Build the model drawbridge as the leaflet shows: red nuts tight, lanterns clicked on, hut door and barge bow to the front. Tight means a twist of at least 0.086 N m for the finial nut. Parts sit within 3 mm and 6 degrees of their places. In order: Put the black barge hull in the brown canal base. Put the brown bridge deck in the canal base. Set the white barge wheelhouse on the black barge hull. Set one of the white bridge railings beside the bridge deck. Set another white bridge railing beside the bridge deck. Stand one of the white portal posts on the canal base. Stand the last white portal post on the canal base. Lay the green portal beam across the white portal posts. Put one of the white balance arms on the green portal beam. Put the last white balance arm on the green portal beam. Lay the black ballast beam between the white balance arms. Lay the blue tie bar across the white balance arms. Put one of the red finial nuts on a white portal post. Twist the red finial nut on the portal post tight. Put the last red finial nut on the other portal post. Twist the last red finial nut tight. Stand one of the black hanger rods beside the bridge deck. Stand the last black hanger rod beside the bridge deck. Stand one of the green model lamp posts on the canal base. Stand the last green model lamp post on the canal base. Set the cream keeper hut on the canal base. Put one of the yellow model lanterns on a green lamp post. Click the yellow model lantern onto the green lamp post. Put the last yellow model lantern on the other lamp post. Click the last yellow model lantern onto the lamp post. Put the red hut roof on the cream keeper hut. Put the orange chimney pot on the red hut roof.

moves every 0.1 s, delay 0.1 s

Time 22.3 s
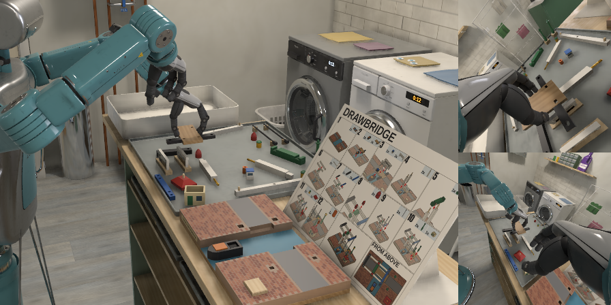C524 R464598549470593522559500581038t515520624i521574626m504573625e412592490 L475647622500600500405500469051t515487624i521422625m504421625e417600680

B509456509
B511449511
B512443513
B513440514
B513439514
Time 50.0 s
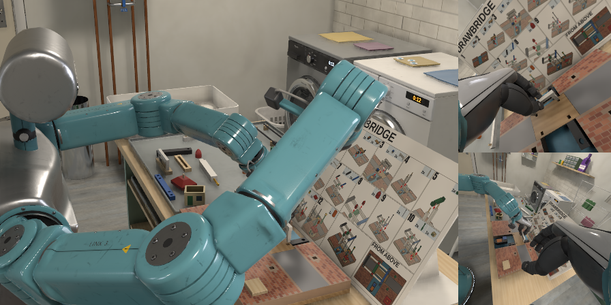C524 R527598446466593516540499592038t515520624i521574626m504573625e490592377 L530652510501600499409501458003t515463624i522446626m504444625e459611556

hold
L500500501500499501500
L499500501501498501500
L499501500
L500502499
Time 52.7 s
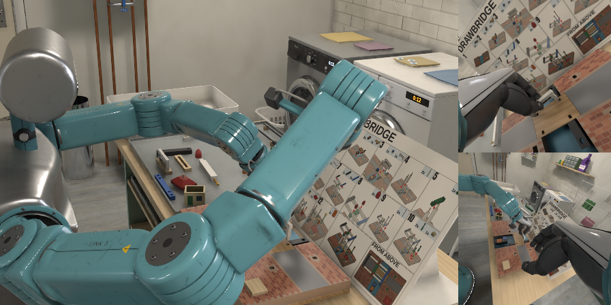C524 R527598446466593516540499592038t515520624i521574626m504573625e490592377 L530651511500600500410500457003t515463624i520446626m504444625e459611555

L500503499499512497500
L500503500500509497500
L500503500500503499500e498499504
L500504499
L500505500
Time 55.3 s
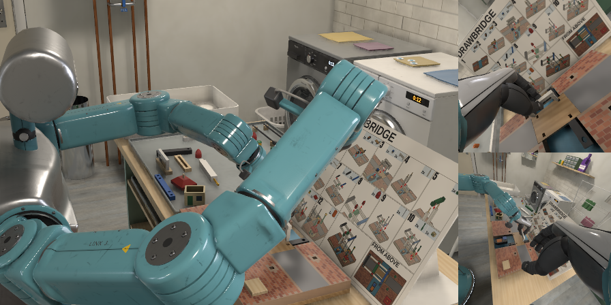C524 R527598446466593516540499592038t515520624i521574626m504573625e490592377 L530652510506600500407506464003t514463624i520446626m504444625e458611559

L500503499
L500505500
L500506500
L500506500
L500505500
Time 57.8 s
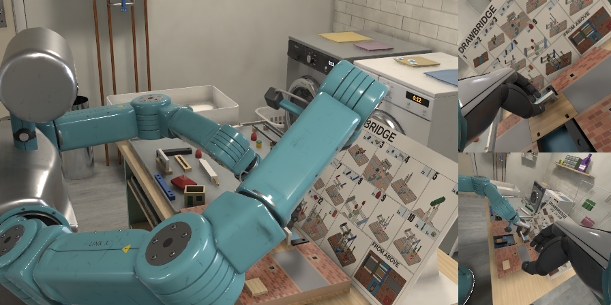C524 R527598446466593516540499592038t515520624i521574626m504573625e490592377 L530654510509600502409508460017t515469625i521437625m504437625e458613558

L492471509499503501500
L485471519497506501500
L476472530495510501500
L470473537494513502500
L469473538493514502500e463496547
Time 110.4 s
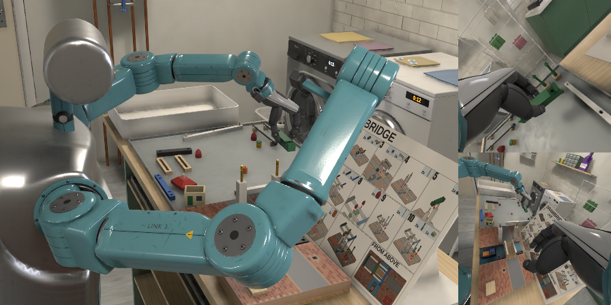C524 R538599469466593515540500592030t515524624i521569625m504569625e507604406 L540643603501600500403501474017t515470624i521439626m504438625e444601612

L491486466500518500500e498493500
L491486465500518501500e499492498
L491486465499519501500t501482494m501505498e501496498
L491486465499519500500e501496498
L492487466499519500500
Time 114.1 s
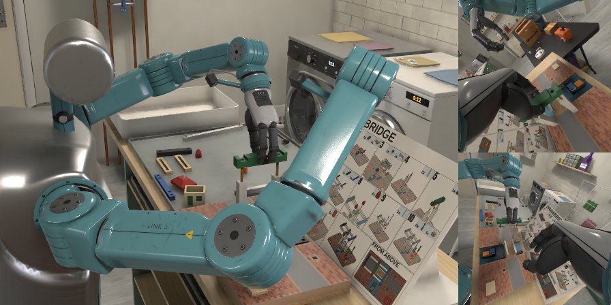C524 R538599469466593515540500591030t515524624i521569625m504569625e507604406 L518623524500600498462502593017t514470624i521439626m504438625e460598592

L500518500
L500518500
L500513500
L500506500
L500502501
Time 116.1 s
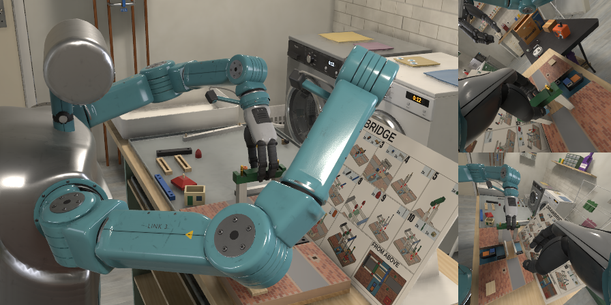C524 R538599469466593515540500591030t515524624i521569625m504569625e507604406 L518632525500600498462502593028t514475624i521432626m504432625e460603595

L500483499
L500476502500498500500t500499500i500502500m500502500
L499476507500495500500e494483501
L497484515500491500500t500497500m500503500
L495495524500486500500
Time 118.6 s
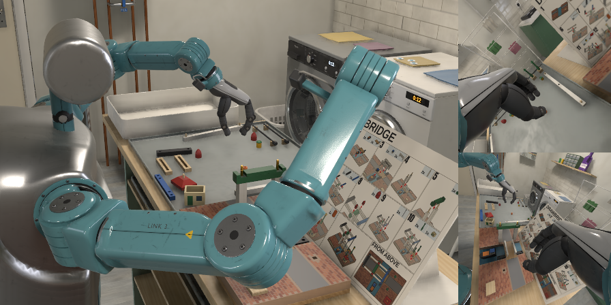C524 R538599469466593515540500591030t515524624i521569625m504569625e507604406 L507633591501600498403501475026t515474624i521433626m504433625e420597623

L494505530500481500500
L494506531500481500500e494499501
L495506531501481501500
L495505530501481501500
L494506530500481500500
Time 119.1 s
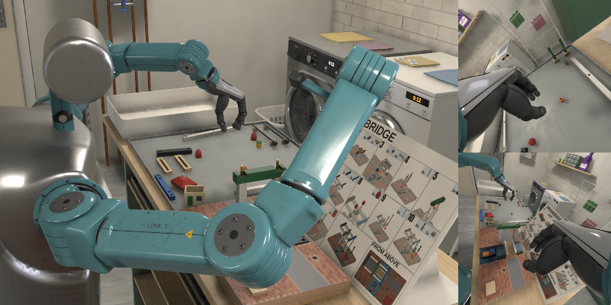C524 R537599469466593515540500591030t515524624i521569625m504569625e507603406 L504636608501600499419500442026t515474624i521433626m504433625e417598624

L494506530500481500500
L494506530501481500500
L495505530501481500500
L494506530500481501500
L494506530500481501500
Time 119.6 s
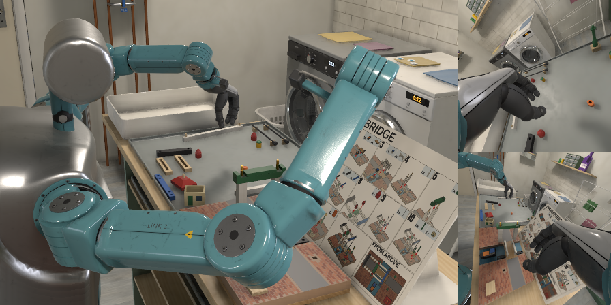C524 R538599469466593515540500591030t515524624i521569625m504569625e507603406 L501640624501600499445500417026t515474624i521433626m504433625e416600625

L495506530501481500500e505499498
L495505530501481500500e506498498
L494505530500481500500e507499498
L494506530500481500500
L494506530501481500500
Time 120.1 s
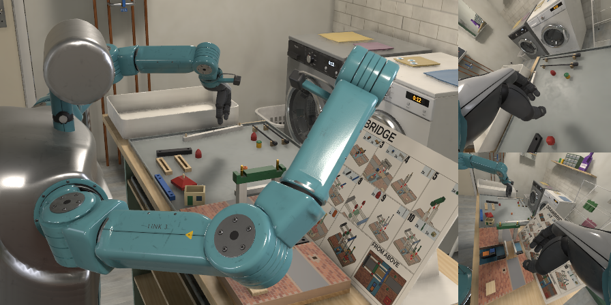C524 R538599469466593515540500591030t515524624i521569625m504569625e507604406 L498643641501600499478499402026t515474624i521433626m504433625e419600624

L494506530501481501500
L495506530500482501500
L495506530500481500500
L494506530501481500500
L494505530501481500500
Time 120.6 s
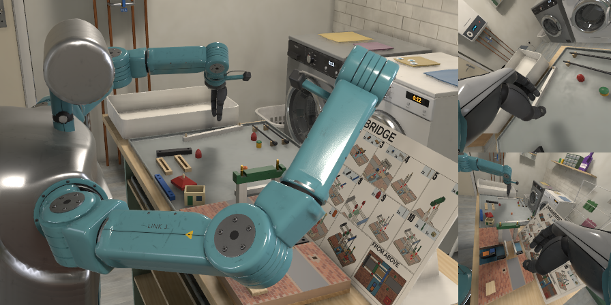C524 R538599469466593515540500591030t515524624i521569625m504569625e507604406 L495646658500600499514499401026t515474624i521433626m504433625e426602622

L495505530501481500500
L495506530501481500500
L495511526501484500500
L497519518501489500500
L498523511501494500500
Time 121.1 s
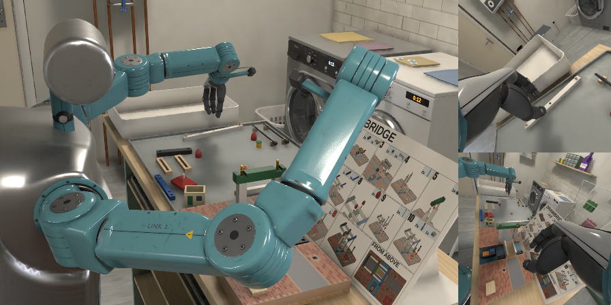C524 R538599469466593515540500591030t515524624i521569625m504569625e507604406 L492650674500600499547499412026t515474624i521433626m504433625e440606616

L499521505
L500514501
L500506500
hold
hold
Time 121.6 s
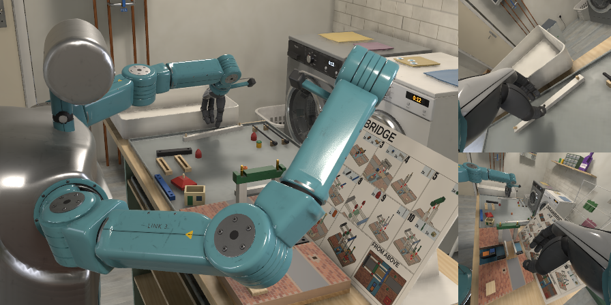C524 R537599469466593515540500592030t515524624i521569625m504569625e507604406 L492659676500600500552500414026t515474624i521433626m504433625e443611615

hold
hold
L501509500
L501517499500499501500
L500517499
L500512500500500500500
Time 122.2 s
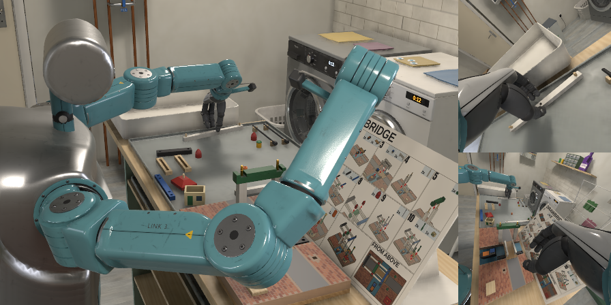C524 R538599469466593515540500591030t515524624i521569625m504569625e507604406 L492663676499600500552500415026t515474624i521433626m504433625e444613614

L499507500
hold
hold
Lt500498500i500504500m500503500
Lt500496500i500506500m500505500
Lt500496500i500507500m500505500
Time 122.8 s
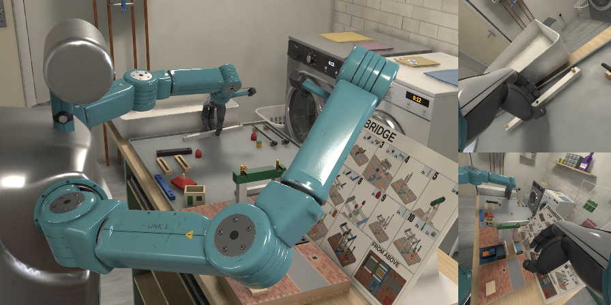C524 R538599469466593515540500591030t515524624i521569625m504569625e507604406 L492666676500600500552500415025t515473624i521434626m504433625e443615615

Lt500496500i500507500m500505500
Lt500496500i500507500m500505500
Lt500496500i500507499m500505500
Lt500496500i500506499m500505500
Lt500501500i500502499m500505500
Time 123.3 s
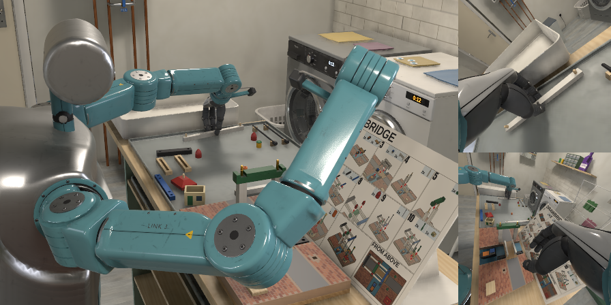C524 R538599469466593515540500591030t515524624i521569625m504569625e507604406 L492666676500600500552500415011t515468625i521443626m504441626e443615615

Lt500497499i500503499m500501499
Lt501491498i500506498m500501499
Lt501484495i499509497m500502498
Lt501481494i499512496m500505498
L500499500t501483494i499512495
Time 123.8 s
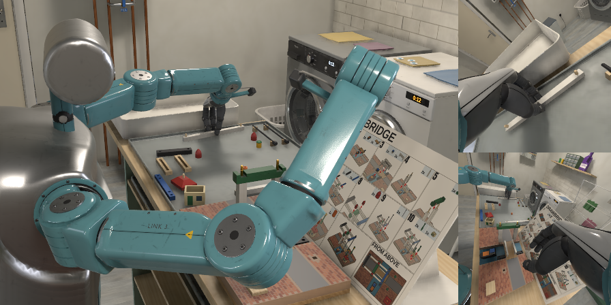C524 R538599469466593515540500591030t515524624i521569625m504569625e507604406 L492666676500600500552500415009t515468625i521444626m504443625e443615615

L500494500i499513495
L500489500t502484495m500506497
L500487500
L500489500
L501493500
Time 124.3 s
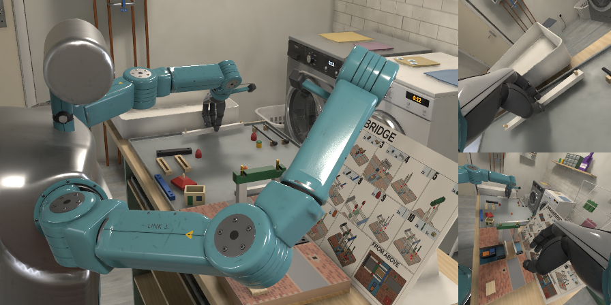C524 R538599469466593515540500592030t515524624i521569625m504569625e507604406 L492662676500600500552500415008t515467624i520445626m504443625e443613615

hold
L500500500
hold
hold
hold
L501489497500501500500e497489500
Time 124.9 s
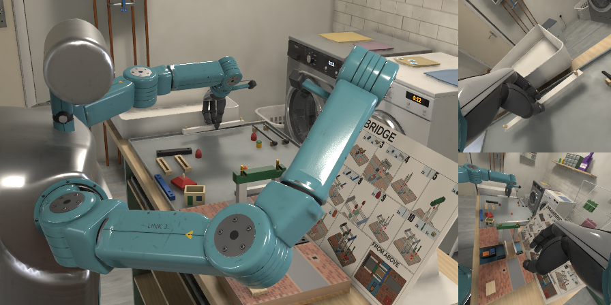C524 R538599469466593515540500592030t515524624i521569625m504569625e507604406 L492660676500600500552500415008t515467624i520445626m504444625e444612614

L503478491500503500500e492483503
L506476477500508500500e481482510
L509482463500512500500e474484513
L511484456500515500500e477485510
L513485452499516500500
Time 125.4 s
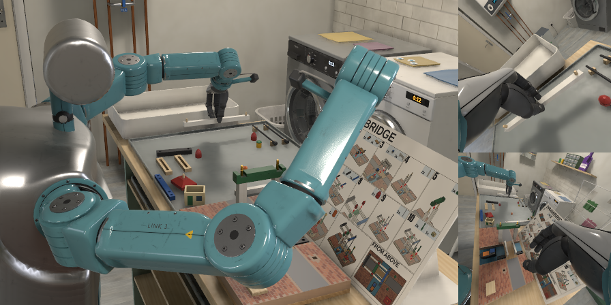C524 R537599469466593515540500592030t515524624i521569625m504569625e507604406 L495651664500600501540501408008t515467624i520445626m504444625e436605618

L514486450499516500500
L514486450499517500500
L513485451499517500500
L513485451499516499500e500488497
L514486450499516499500e504488494
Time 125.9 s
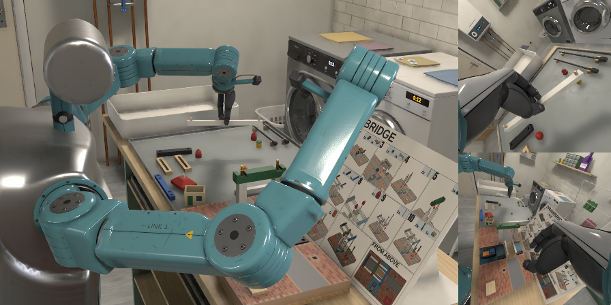C524 R538599469466593515540500592030t515524624i521569625m504569625e507604406 L502643637500600501509500400008t515467624i520445626m504444625e431600620

L514486450500517500500e508488492
L514486451500517500500
L514486451499516500500
L513486451499516500500
L513486450499517500500
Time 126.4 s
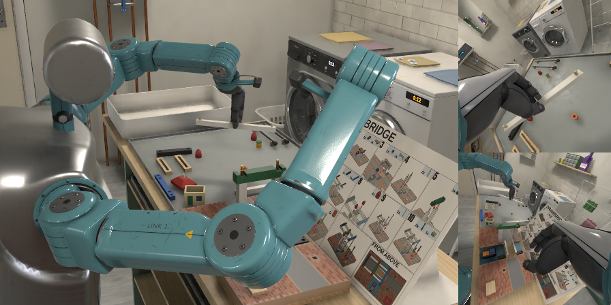C524 R537599469466593515540500592030t515524624i521569625m504569625e507603406 L509635610501600500479501402008t515467624i520445626m504444625e435594615

L513486451500517500500e513488486
L514486451500516500500e515487483
L514485451499516499500e517490482
L513486451499516500500e517491481
L513486452500517500500e515489480
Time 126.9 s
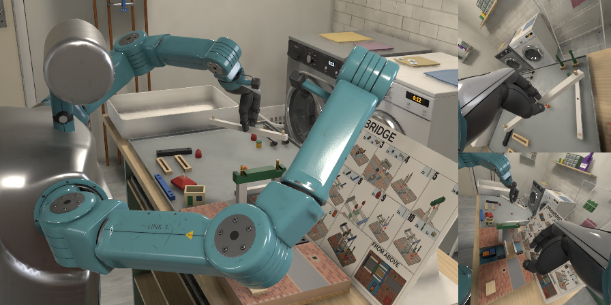C524 R538599469466593515540500591030t515524624i521569625m504569625e507604406 L516627583502600500449501414008t515467624i520445626m504444625e443588607

L513486451500517499500
L514486451499516499500
L514486451499516500500
L513486451500517500500
L513486451500517499500e514493473
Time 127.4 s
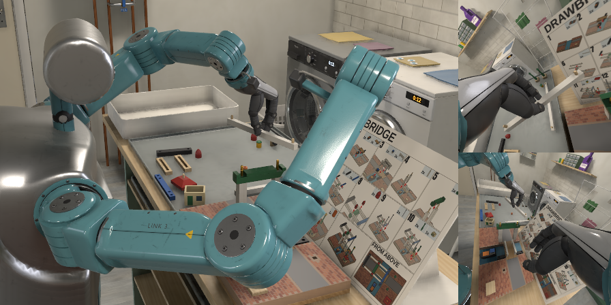C524 R538599469466593515540500592030t515524624i521569625m504569625e507603406 L522620556501600499425501434008t515467624i520445626m504444625e452583594

L513486451500516499500m501504498e512491471
L513487453500516499500
L511495459499514499500
L509507469499511500500
L505513483
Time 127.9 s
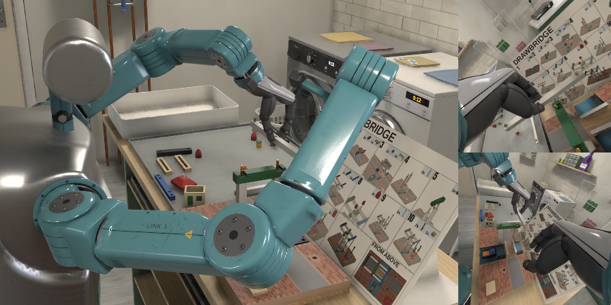C524 R537599469466593515540500592030t515524624i521569625m504569625e507603406 L528615531502600499409501457008t515467624i520445626m504443625e459581579

L502514494500502499500
L500511500
L500509501
L500505501
hold
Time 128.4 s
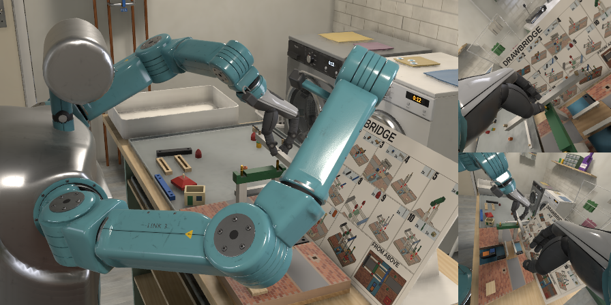C524 R538599469466593515540500592030t515524624i521569625m504569625e507603406 L529621529503600498408502461008t515467624i520445626m504443625e461584578

hold
L500500500
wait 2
L500502500500499500500
L499504499500498500500
L499506499
L500506500
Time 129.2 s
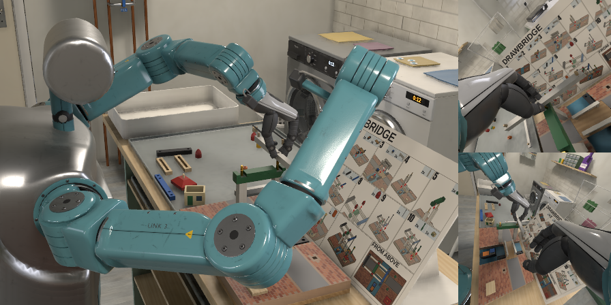C524 R538599469466593515540500591030t515524624i521569625m504569625e507603406 L529622528503600498409502459008t515467624i520445626m504443625e462584578

L500509501
L500511500
L500509500e500501501
L500506500
hold
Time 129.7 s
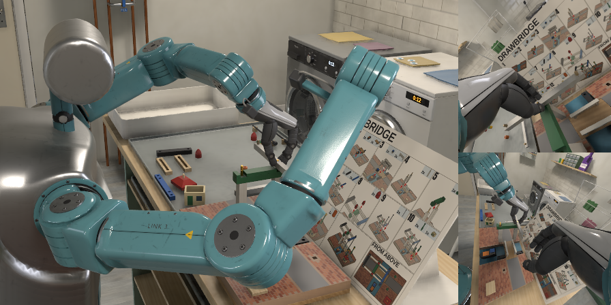C524 R538599469466593515540500591030t515524624i521569625m504569625e507604406 L529627529503600499409502459008t515467624i520445626m504443625e462586579

hold
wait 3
L500501500500499500500
L500502499500498500500t502487496i500510496m500503499
Lt501496499i500503499m500501500
L500501500t500501500i500499500m500499500
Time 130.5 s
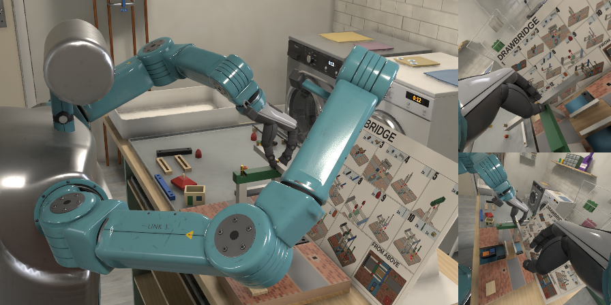C524 R538599469466593515540500592030t515524624i521569625m504569625e507604406 L529627528503600498409502458008t515467624i521445626m504443625e462586578

Lt500501500i499499500
Lt500502500i499498500m500498500
Lt500503500i500498500m500498500
Lt500505500i500494500m500495500
Lt500505500i501492499
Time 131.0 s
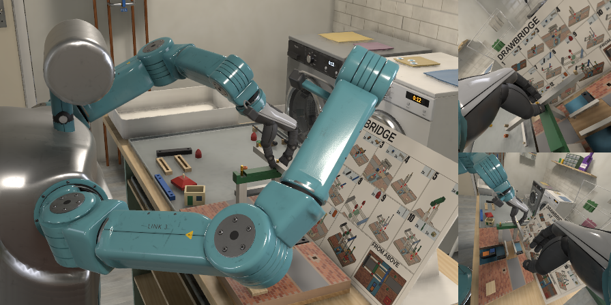C524 R537599469466593515540500592030t515524624i521569625m504569625e507604406 L529627528503600498410502457013t515469624i520442626m504441625e462586578

Li501494499
Li501498500
L500499500t500503500
L500490500i500501500
L500479500t500505501i500497500m500496500
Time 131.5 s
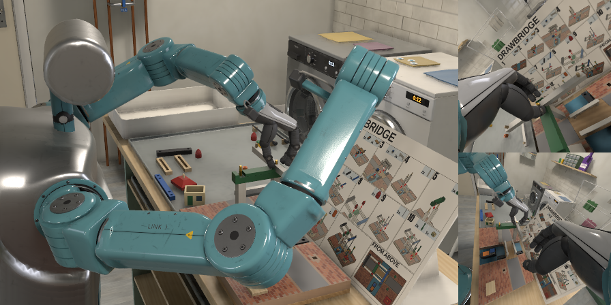C524 R538599469466593515540500591030t515524624i521569625m504569625e507604406 L529627529502600498410502457022t515473624i521435626m504437625e462586578

L500476503500503500500t500501501
L501479507500507500500t500499500
L501490513500511500500
L501500518500515500500
L501505520500518500500t500499500
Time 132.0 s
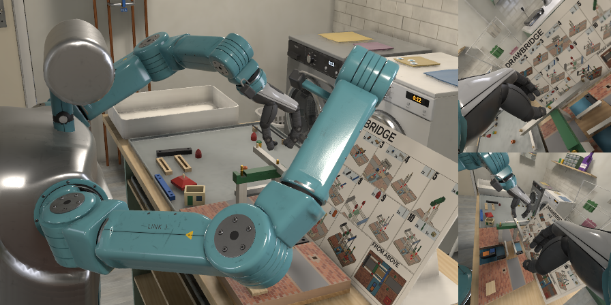C524 R538599469466593515540500592030t515524624i521569625m504569625e507604406 L529618531502600498406502466027t515475624i521432626m504433625e460584581

L501506520501518500500e489510527
L500506520501518500500
L500505520500518500500
L501505520500518500500
L501506520500518500500
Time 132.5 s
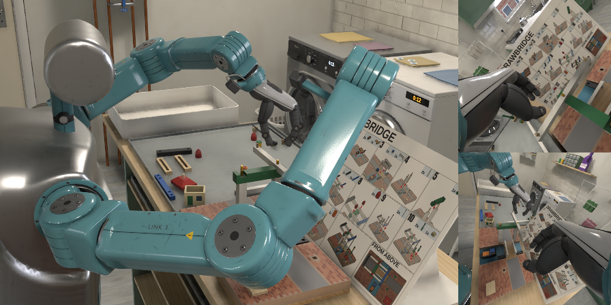C524 R538599469466593515540500591030t515524624i521569625m504569625e507604406 L530621542502600499400502500026t515474624i521432626m504433625e455590595

L501506520500518501500
L501506520500518501500
L501505520500519500500
L501505520501519500500
L501505520501518500500e496510507
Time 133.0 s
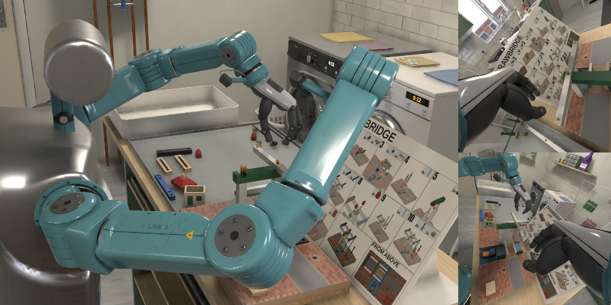C524 R538599469466593515540500591030t515524624i521569625m504569625e507604406 L531624553501600498406501534026t515474624i521432626m504433625e452599603

L500506520500518500500e497510506
L500506520500518500500e500509503
L501506520501518500500
L501505520501518500500
L501506520501518501500
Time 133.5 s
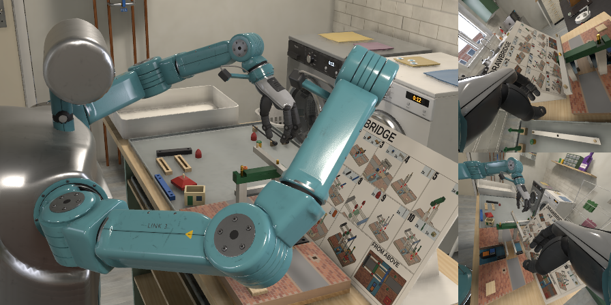C524 R538599469466593515540500592030t515524624i521569625m504569625e507603406 L531626564501600499423501564026t515474624i521432626m504433625e452604606

L501506520501518501500
L501506519501519500500
L501509519501518500500
L500514518501517500500
L500523514500513500500
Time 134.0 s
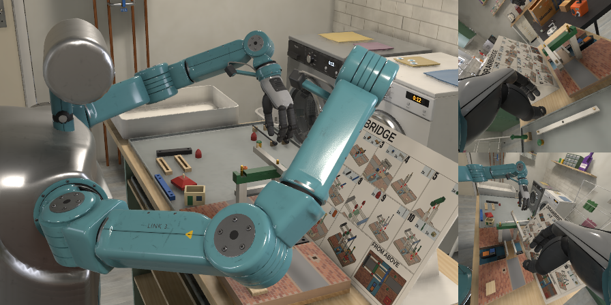C524 R538599469466593515540500591030t515524624i521569625m504569625e507603406 L532630575500600500449500586026t515474624i521432626m504433625e456606601

L500531510500509500500
L500535505501505500500
L500536502
L500535500e496517507
L500533500500500500500e496514506
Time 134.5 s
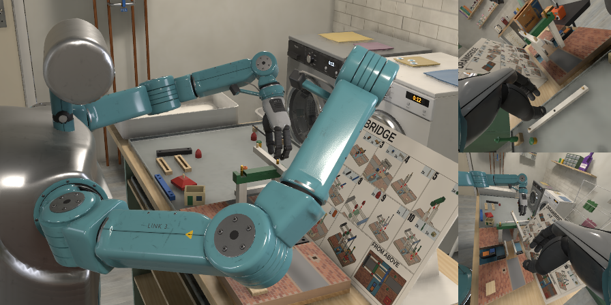C524 R538599469466593515540500591030t515524624i521569625m504569625e507603406 L532646580500600500463500593026t515474624i521432626m504433625e458615601

L500526500
L500519500
L500509500
hold
L500500500
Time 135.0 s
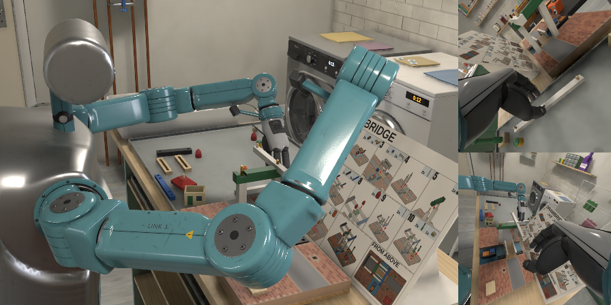C524 R538599469466593515540500591030t515524624i521569625m504569625e507604406 L532659580500600500463500593026t515474624i521432626m504433625e456621602

hold
hold
L500509500
L500517501
L501517501
L500512500
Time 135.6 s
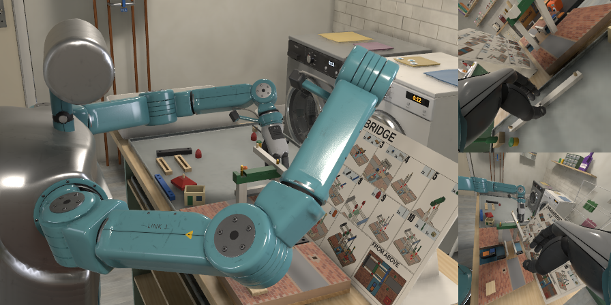C524 R538599469466593515540500592030t515524624i521569625m504569625e507604406 L532663580500600500463500593026t515474624i521432626m504433625e456623603

L500506500
hold
L500500500
Lt500497500i500504500m500503500
Lt500495500i500506500m500505500
Lt500495500i500506500m500505500
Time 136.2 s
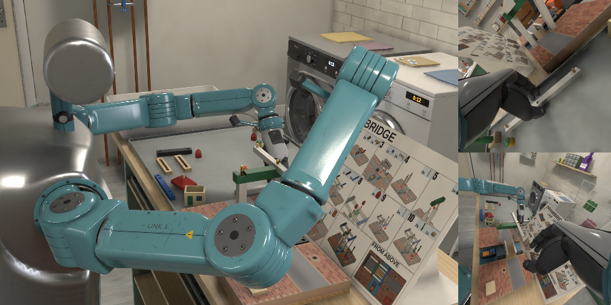C524 R538599469466593515540500591030t515524624i521569625m504569625e507604406 L532666580500600500463500593025t515473624i521433626m504433625e456624603

Lt500495500i500507500m500506500
Lt500496500i500507500m500506500
Lt500496500i500507500m500506500
Lt500500499i500502499m500506500
Lt500496499i499504498m500501499
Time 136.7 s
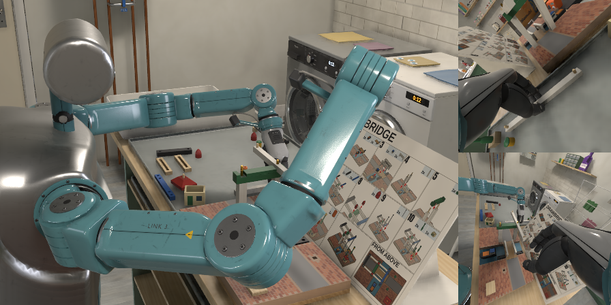C524 R538599469466593515540500591030t515524624i521569625m504569625e507604406 L532666580500600500463500593011t515468625i522442626m504442626e456624603

Lt501489497i499507497m500502498
Lt502483495i499510497m500503498
L500499500t502483494i499511496m500504497
L500494500m500505498
L500489500i499512496
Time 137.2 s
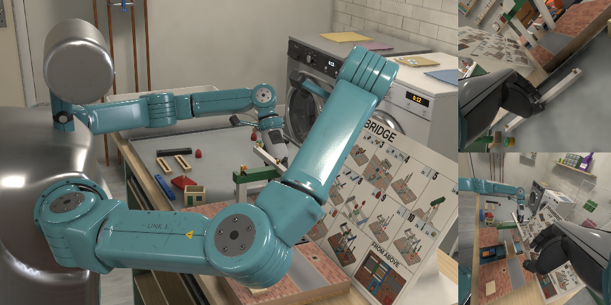C524 R538599469466593515540500591030t515524624i521569625m504569625e507604406 L532666580500600500463500593008t515466624i521443626m504442625e456624603

L500487499
L500489500
L500493500
hold
hold
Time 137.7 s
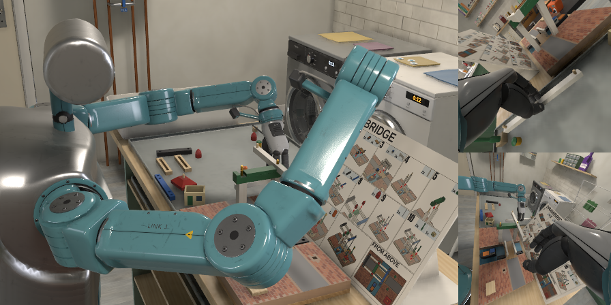C524 R538599469466593515540500592030t515524624i521569625m504569625e507604406 L532660580500600500463500593008t515466624i521443626m504443625e456622602

hold
hold
L500486500
L500470500
L500457500
L500450500
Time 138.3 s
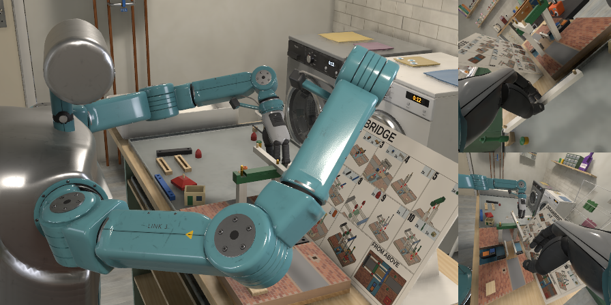C524 R538599469466593515540500592030t515524624i521569625m504569625e507604406 L532652580500600500463500593008t515466624i521443626m504443625e457619602

L500447500e506466487
L500447498500499500500t501485495i500512495
L498448494500495500500
L496452488499491500500
L493466482499486499500
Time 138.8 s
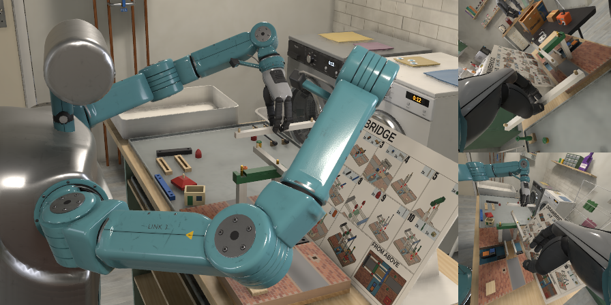C524 R538599469466593515540500591030t515524624i521569625m504569625e507604406 L531623578500600500458500591008t515466624i522444626m504442626e460602596

L492481478499483499500
L491492477499482500500e481499521
L491497476499482500500
L490498475498482499500
L491499476498481499500
